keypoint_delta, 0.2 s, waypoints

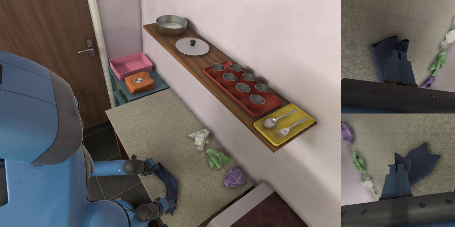R 85 1081 327, 59 70 41, -57 72 -40, 2. L -6 1104 543, 55 74 38, 61 -67 42, 3. Base. Camera 1147, 5 75 66, 100 -7 0

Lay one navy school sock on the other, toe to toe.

R499505499499500500505494504 L498503498498502499503496503 B500500500
